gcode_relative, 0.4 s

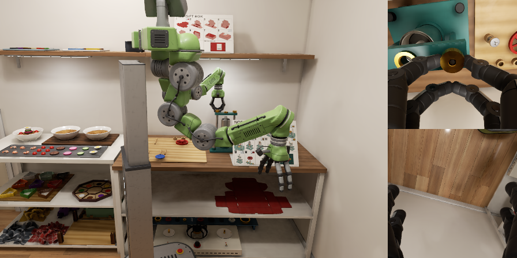R 379 -422 1015, 0 0 -100, 0 100 0, 126, tips 18 -74 147, 18 74 147, -18 74 147, -18 -74 147. L 531 506 1073, 2 2 -100, -90 43 -1, 20, tips 19 18 145, 18 -19 146, -18 -5 141, -18 5 141. Base. Camera -233 -1230 1522, 31 90 -30, 95 -32 1

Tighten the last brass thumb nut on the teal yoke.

T2 G91 G1 X8.6 Y-12.4 Z0.1 A0.2 B1.0 C-50.1 S5.7
